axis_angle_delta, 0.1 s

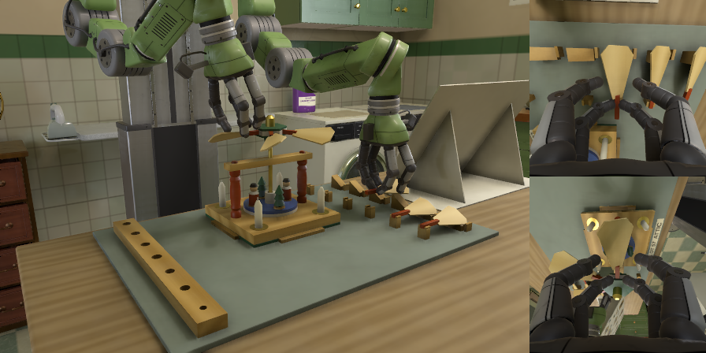R 444 -58 206, 0 26 -96, -100 0 0, 47, tips 18 -31 146, 18 32 147, -18 15 146, -18 -15 146. L 540 210 68, 0 7 -100, 100 0 0, 41, tips 18 28 146, 18 -29 147, -18 -10 145, -18 9 145. Base. Camera 1112 -437 309, -82 52 -25, 54 84 -1

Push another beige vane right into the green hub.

right position: 0.1 0.1 -1.4; rotation: 0.12 -0.07 0.99 0.2; gripper: 4.7; thumb: 0.0 -0.1 0.0; index: 0.0 0.0 0.0; middle: 0.0 0.0 0.0; ring: 0.0 0.0 0.0
left position: -2.2 -1.3 3.5; rotation: 0.09 1.00 -0.02 0.2; gripper: 4.0; thumb: 0.0 0.0 0.0; index: 0.0 0.0 0.0; middle: 0.0 1.5 -0.7; ring: 0.0 -1.5 -0.7
base: 0.0 0.0 0.0
